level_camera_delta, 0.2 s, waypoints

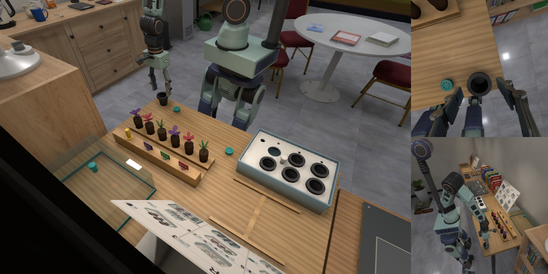R -195 555 832, 0 100 0, -84 0 54, 74. Camera 644, 2 73 69, 100 -3 0

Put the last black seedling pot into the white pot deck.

R501511499500500500500
